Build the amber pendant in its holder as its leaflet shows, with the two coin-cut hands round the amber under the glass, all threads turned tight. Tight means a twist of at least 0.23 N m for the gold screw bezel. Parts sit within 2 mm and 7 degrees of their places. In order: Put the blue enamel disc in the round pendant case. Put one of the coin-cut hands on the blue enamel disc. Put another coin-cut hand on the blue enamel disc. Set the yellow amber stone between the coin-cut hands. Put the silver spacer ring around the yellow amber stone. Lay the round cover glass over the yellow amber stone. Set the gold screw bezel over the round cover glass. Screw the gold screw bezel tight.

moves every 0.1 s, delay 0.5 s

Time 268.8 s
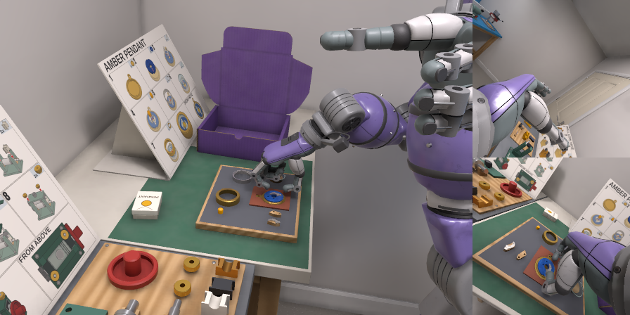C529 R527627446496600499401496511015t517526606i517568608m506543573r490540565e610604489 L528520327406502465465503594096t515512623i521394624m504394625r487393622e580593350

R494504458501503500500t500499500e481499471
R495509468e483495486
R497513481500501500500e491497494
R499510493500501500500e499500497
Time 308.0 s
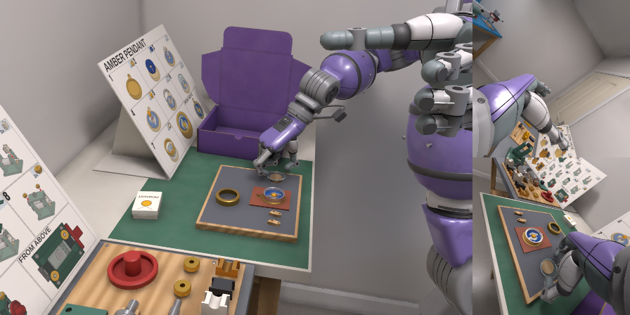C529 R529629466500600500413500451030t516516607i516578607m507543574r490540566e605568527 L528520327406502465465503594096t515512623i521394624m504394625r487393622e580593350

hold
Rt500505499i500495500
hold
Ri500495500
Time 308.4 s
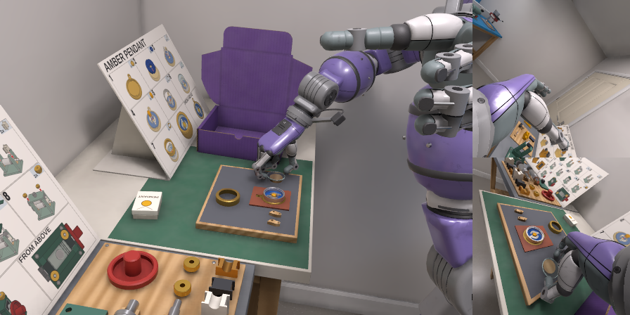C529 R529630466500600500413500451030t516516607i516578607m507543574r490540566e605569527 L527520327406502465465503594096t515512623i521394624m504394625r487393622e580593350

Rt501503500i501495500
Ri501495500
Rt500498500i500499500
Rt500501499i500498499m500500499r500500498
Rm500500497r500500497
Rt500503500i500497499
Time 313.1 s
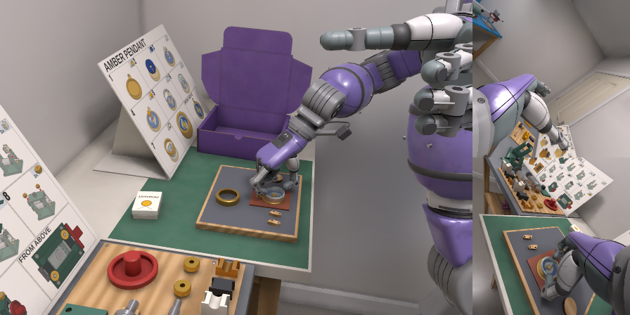C529 R527628445499600500410499457025t516519607i517573608m507544567r490541560e595579515 L528520327406502465465503594096t515512623i521394624m504394625r487393622e580593350

R498500499m500500501r500500501
R498500499r500500501
R498500499
R498500499m500500501
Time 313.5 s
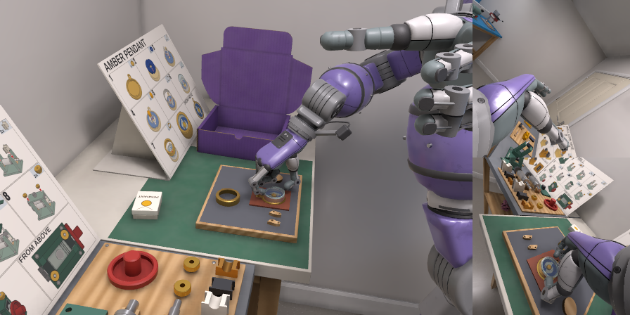C529 R527628445499600500410499457030t516516607i516577608m507544572r490540564e595579515 L528520327406502465465503594096t515512623i521394624m504394625r487393622e580593350

R498500499
R498500499
hold
hold
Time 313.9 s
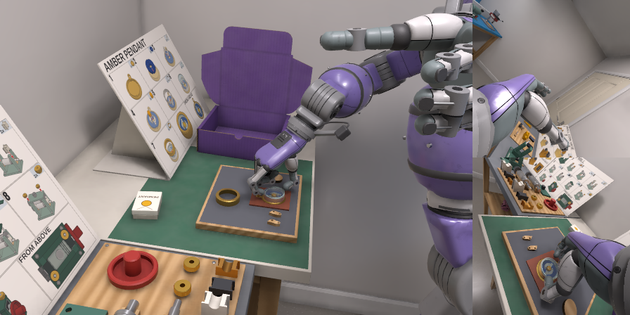C529 R526628444499600500410500457029t516516607i516578608m507544574r490540566e595579514 L527520327406502465465503594096t515512623i521394624m504394625r487393622e580593350

R499498500
R500496500
R500494500
R500492500
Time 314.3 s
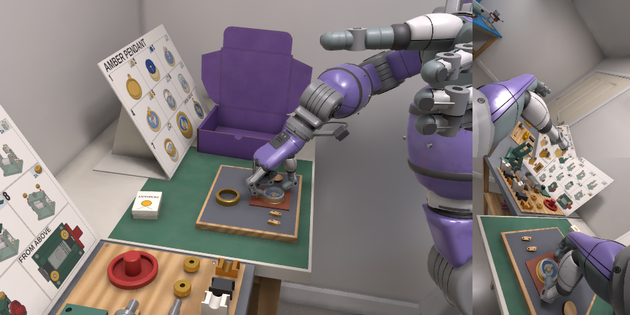C529 R525628444500600500410500457030t516516607i516578608m507544574r490540566e594579514 L528520327406502465465503594096t515512623i521394624m504394625r487393622e580593350

R500491500
R500491500
R500493500
R500496500
hold
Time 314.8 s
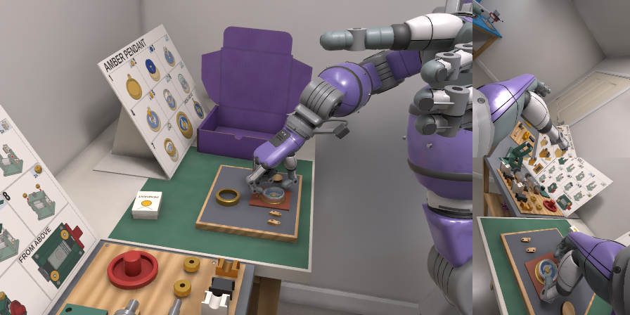C529 R525626444499600500410499457029t516516607i516578608m507544574r490540566e594579514 L527520327406502465465503594096t515512623i521394624m504394625r487393622e580593350

hold
Ri500500501
Rt501496507i499506509
Rt502487515i498516516
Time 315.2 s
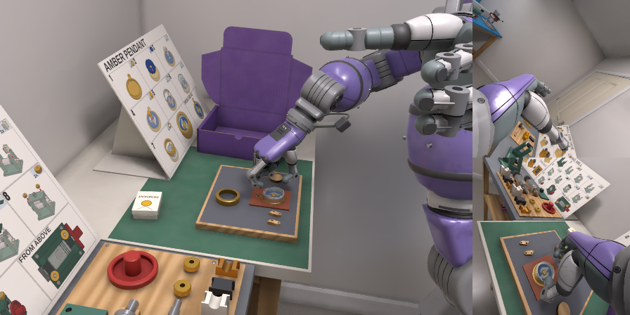C529 R525623444499600500410499457029t516516607i516578608m507544574r490540566e593578514 L528520327406502465465503594096t515512623i521394624m504394625r487393622e580593350

Rt500478515i499520514
Rt497478509i500519506
Rt498484502i501511501
Rt499493499i501505499
Rt500497499
hold
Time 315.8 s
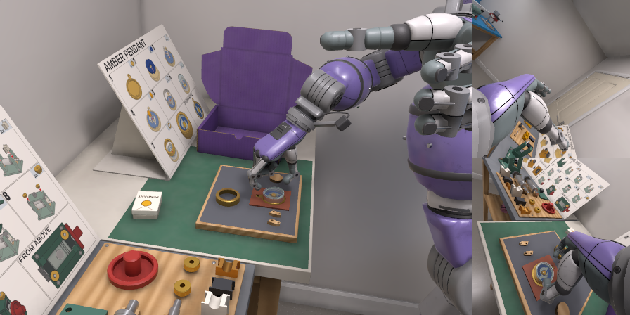C529 R525622444499600500410499457038t517512615i515586618m507544574r490540566e593578514 L528520327406502465465503594096t515512623i521394624m504394625r487393622e580593350

R496500498
R488499494
R480499490
R477500488
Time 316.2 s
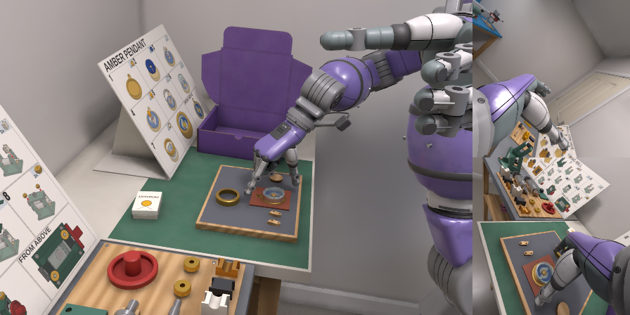C529 R525622444499600500410499457071t515488623i515604624m507544574r490540566e593578514 L528520327406502465465503594096t515512623i521394624m504394625r487393622e580593350

R482500490
R490500495
hold
hold
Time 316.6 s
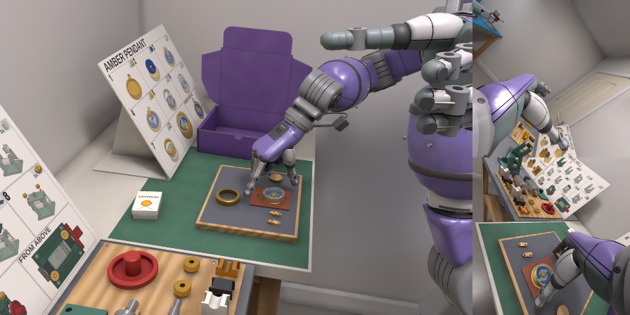C529 R523622443499600500410499457070t515487623i515601625m507544574r490540566e592578513 L528520327406502465465503594096t515512623i521394624m504394625r487393622e580593350

hold
hold
R500501500
R500502500
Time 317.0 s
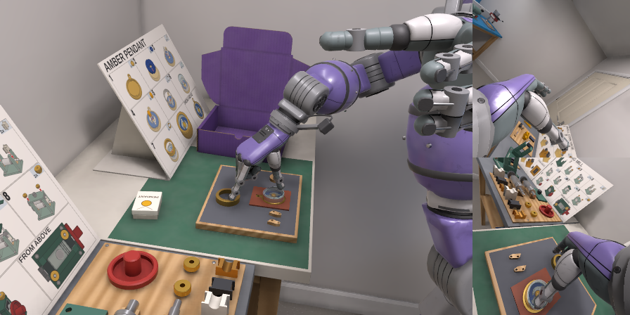C529 R516622439500600500410500457070t515488623i515601625m507544574r490540566e586579507 L527520326406502465465503594096t515512623i521394624m504394625r487393622e580593350

R500503500
hold
R500502500
R500502500
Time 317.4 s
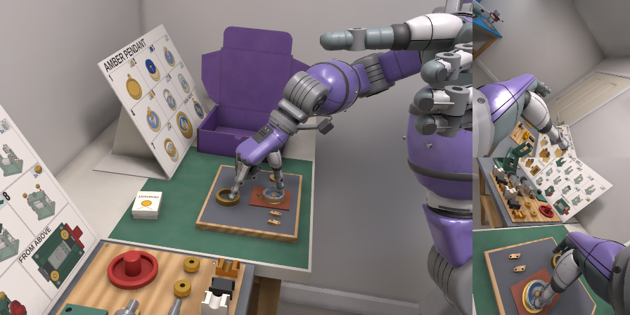C529 R516622439499600500410499457070t515487623i515601625m507544574r490540566e586579507 L527520327406502465465503594096t515512623i521394624m504394625r487393622e580593350

hold
R500501500
hold
R500500500t500501500
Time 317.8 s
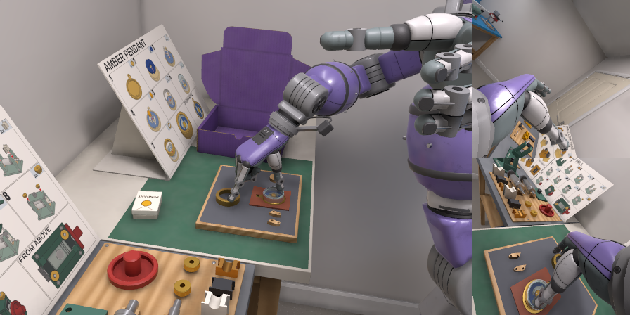C529 R516623439499600500410499457070t515487623i515601625m507544574r490540566e587580507 L527520327406502465465503594096t515512623i521394624m504394625r487393622e580593350

hold
hold
hold
hold
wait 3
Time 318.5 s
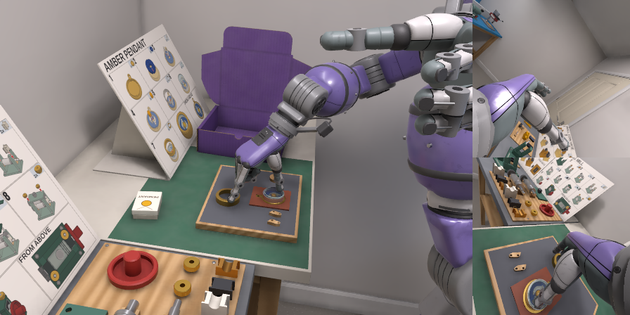C529 R516624439500600500410500457070t515488623i515601625m507544574r490540566e587580507 L528520327406502465465503594096t515512623i521394624m504394625r487393622e580593350

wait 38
R500499500t500509502i500497501
R501497500t500515502i500491501
R500495500t500517501i500489500
R499493500t500513500i500490499
R495489501500498500500t500504500i500491499
R488488502500493500500t500503500i500495500
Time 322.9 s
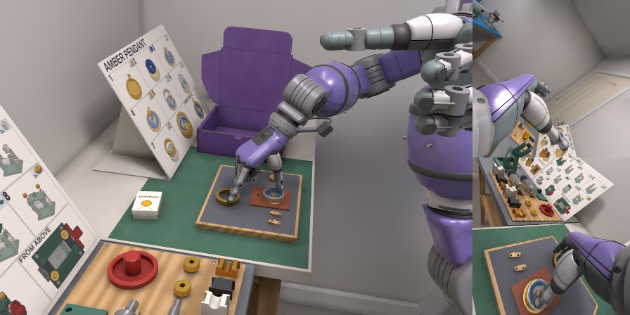C529 R516624439500600500410500457070t515488623i515602625m507544574r490540566e587580507 L528520327406502465465503594096t515512623i521394624m504394625r487393622e580593350

R475493506501481499500t500506500i500496500m500500499
R466501507500472499500t500509500i500496501m500500497r500500497
R469508507499473501500t499500500i500498500m499500500r500501500
R481514504499481501500t500497500i500501500r500500501
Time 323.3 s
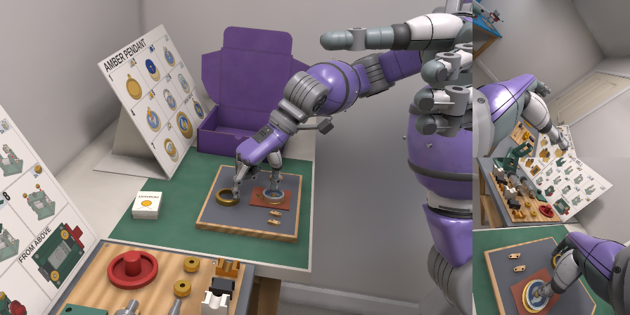C529 R516622439499600500410500457046t515506624i515590625m507544574r490540566e586579507 L528520327406502465465503594096t515512623i521394624m504394625r487393622e580593350

R492510502500490501500t500496500m500500502
hold
R500500500
hold
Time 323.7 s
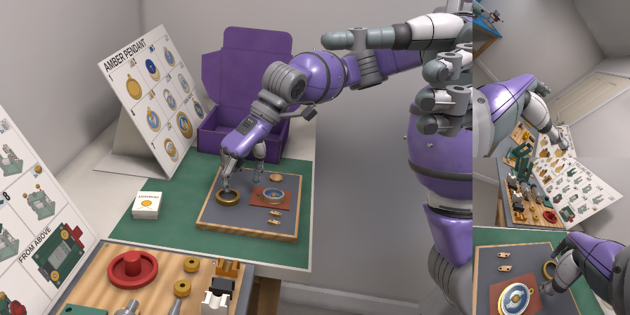C529 R507619441501600501422501437037t515512624i515584625m507544573r490540565e580574506 L528520327406502465465503594096t515512623i521394624m504394625r487393622e580593350

hold
hold
hold
R500505500
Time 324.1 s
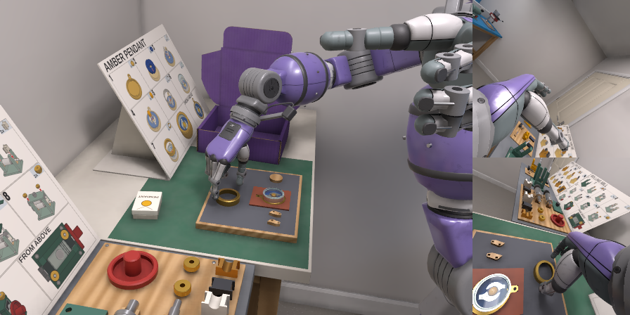C529 R502623442500600500435500424040t515509624i515585625m506544574r490540566e577573503 L528520327406502465465503594096t515512623i521394624m504394625r487393622e580593350

R500510500500499499500
R500511499
R500508499
hold
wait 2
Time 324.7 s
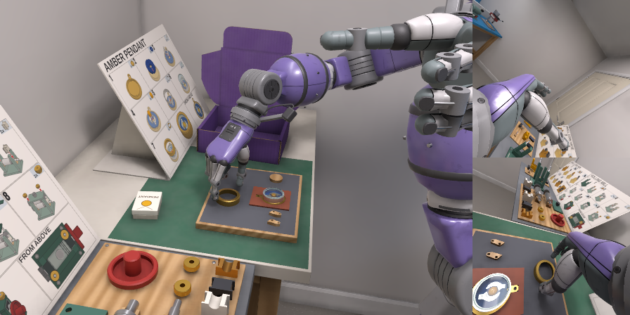C529 R502624442499600500435500424040t515509624i515585625m506544574r490540566e577574503 L528520327406502465465503594096t515512623i521394624m504394625r487393622e580593350

Rt500505500i500495500
hold
Rt500505500i500495500
Rt500504500i500495500
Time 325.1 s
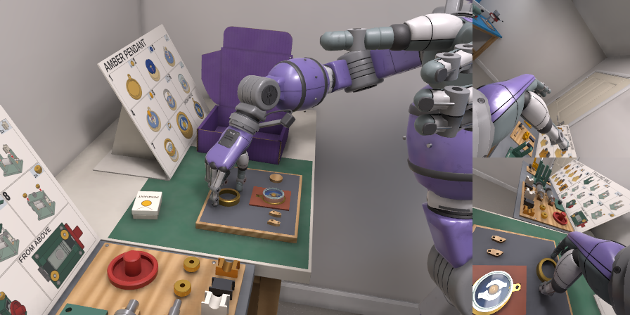C529 R502627442500600500435500424040t515509624i515585625m506544574r490540566e577575502 L528520327406502465465503594096t515512623i521394624m504394625r487393622e580593350

Ri500495500
Rt500499500i500499500
Rt500503500i500496500m500500499r500500499
Rt501509499i501492499m500500497r500500497
Rt501512498i501489498
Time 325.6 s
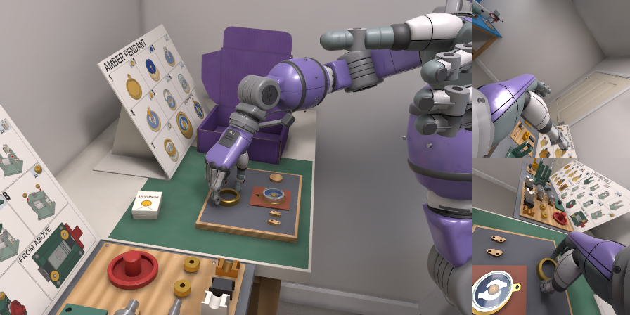C529 R502627442500600500435500424032t515514625i515579625m506544574r490540566e577575502 L528520327406502465465503594096t515512623i521394624m504394625r487393622e580593350

Rm500500497r500500497
Rt501513498i501488498m500500497r500500497
Rm500500497r500500497
Rt500512499m500500497r500500497
Rm500500497r500501497
hold
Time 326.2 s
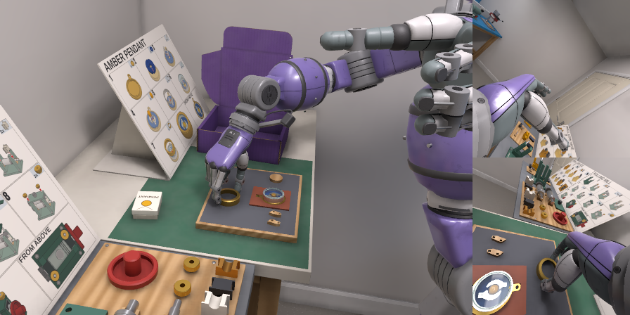C529 R502627442500600500435500424030t515515624i515577625m506544572r490540564e577575502 L528520327406502465465503594096t515512623i521394624m504394625r487393622e580593350

Rm500500497r500501498
R500499500
R500497500m500500497r500501498
R500495500
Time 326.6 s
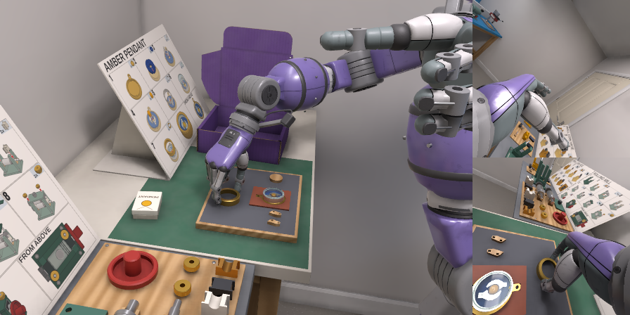C529 R502627442500600500435500424030t515515624i515577625m506544568r490540560e577575502 L528520327406502465465503594096t515512623i521394624m504394625r487393622e580593350

R500491500
R501484501m500501499r500501499
R504482501500495500500
R510486500500487500500
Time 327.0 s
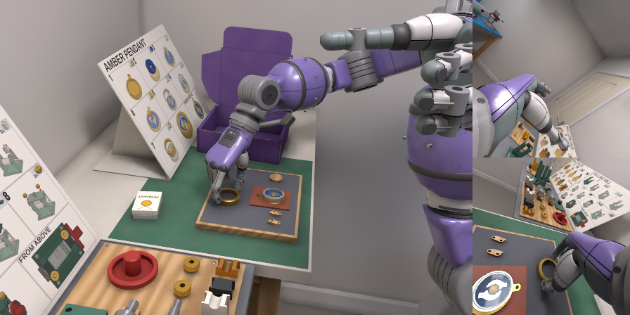C529 R502627442500600500435500424030t515515624i515577625m506544565r490541557e577575502 L527520327406502465465503594096t515512623i521394624m504394625r487393622e580593350

R514493501500475500500
R516497501500463500500
R517498501500455500500
R518499501500452500500
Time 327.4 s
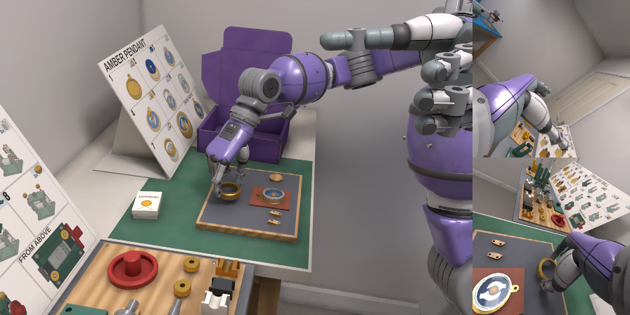C529 R502622442500600500436500423030t515515624i515577625m506544563r490543556e577573503 L527520327406502465465503594096t515512623i521394624m504394625r487393622e580593350

R519500501500450499500
R518501501500450499500
R518501501501450499500
R518501501501450500500
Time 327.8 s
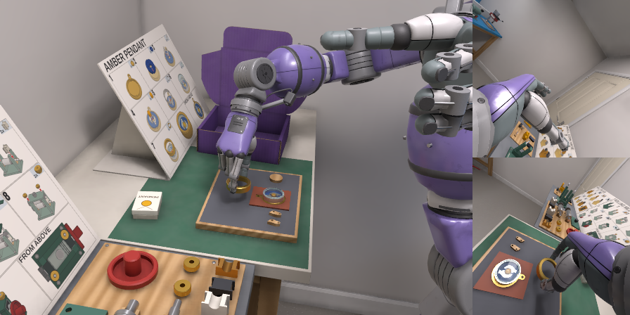C529 R508619442500600500471500404031t515515624i515577625m506545562r490543556e576571503 L528520327406502465465503594096t515512623i521394624m504394625r487393622e580593350

R518501501501449500500e482488474
R517501501501449499500e484488476
R515502501501451499500e486484480
R514504500501451500500e486479484
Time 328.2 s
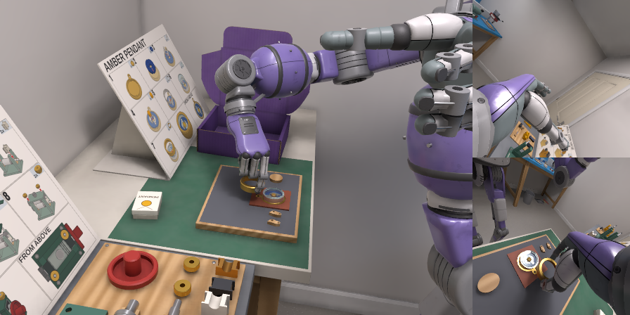C529 R515619443500600499541500409031t515515624i515577625m506545562r490543556e569568495 L528520327406502465465503594096t515512623i521394624m504394625r487393622e580593350

R510504501501458500500e488477487
R507507501501468499500e491484489
R503506500500480499500e495492492
R501503500500491500500e498497496
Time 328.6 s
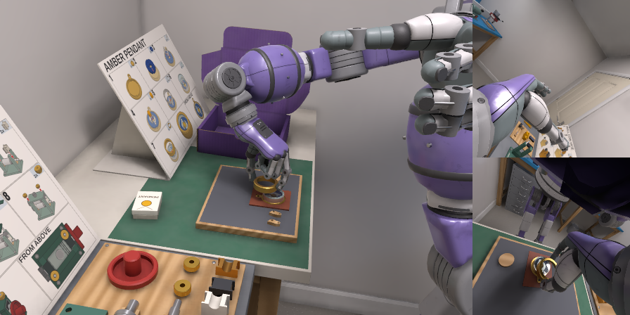C529 R523619444500600499591500459031t515515624i515577625m506545562r490543556e562564485 L527520327406502465465503594096t515512623i521394624m504394625r487393622e580593350

hold
hold
R500501500
hold
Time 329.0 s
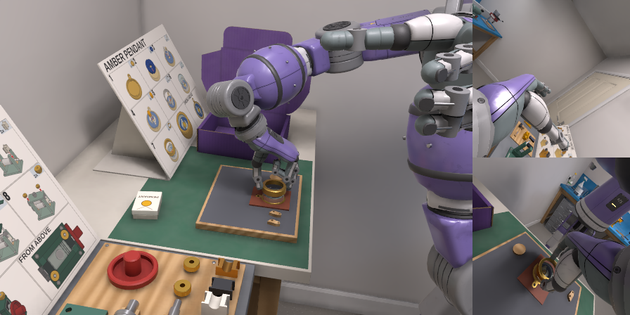C529 R527621444500600500599500512031t515515624i515577625m506545562r490543556e557556480 L528520327406502465465503594096t515512623i521394624m504394625r487393622e580593350

hold
hold
R500501500
R500502500
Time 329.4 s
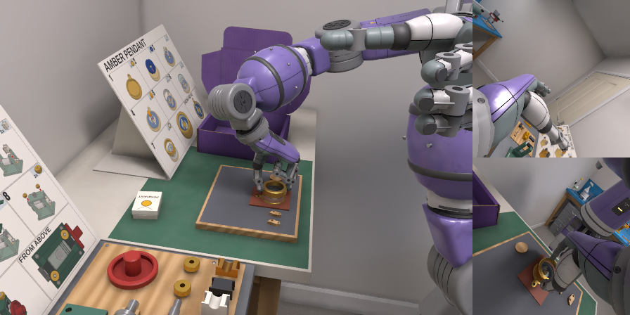C529 R527622444500600500599500516031t515515624i515577625m506545562r490543556e557555479 L527520327406502465465503594096t515512623i521394624m504394625r487393622e580593350

R500503500
hold
R500502500
R500502500t502513498
R500503500
R500504500
R500505500
